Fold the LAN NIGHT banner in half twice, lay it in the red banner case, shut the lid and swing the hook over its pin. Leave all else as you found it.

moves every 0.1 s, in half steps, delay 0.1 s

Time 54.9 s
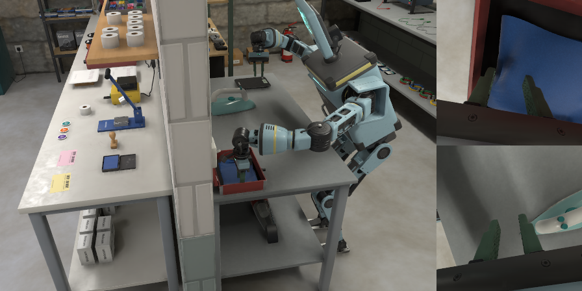C533 R549713763500587450400500500029e604692839 L516760584500600500482500598049e593701578

L509426513500500500508
L518420527499500506500
L529420541499500510508
L538428551498500511500
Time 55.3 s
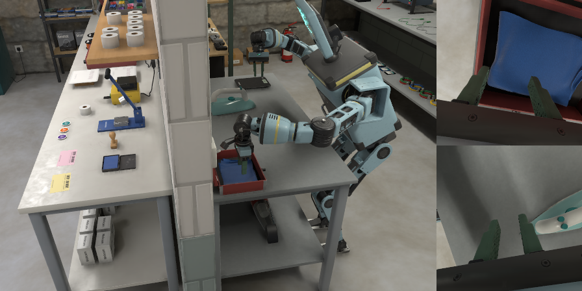C533 R549714763500587450400500500029e604692839 L518747588498600499482500598059e595696576

L541438559496500512508e533472474
L542442564497500514500
L542442564499500513500
L540448557498500511500
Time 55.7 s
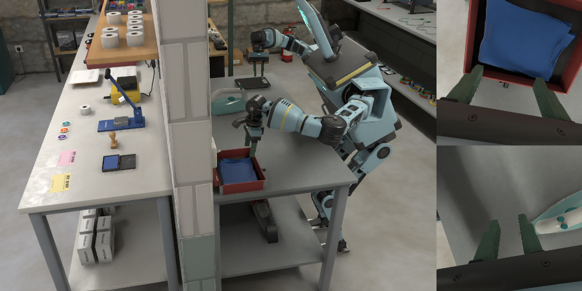C533 R549713763500587450400500500029e604691839 L526732600487599497482500598075e602690570

L534452552499500513500
L529462543499500513500
L522470533498500511500
L512482518500500507500
